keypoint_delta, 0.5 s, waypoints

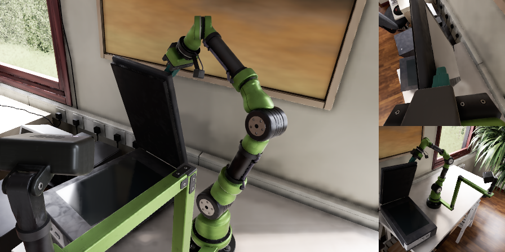R -55 279 885, -45 79 42, 68 -1 73, 0. Camera 790, 3 45 89, 100 -7 0

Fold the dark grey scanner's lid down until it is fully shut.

R415533424514518470517517480
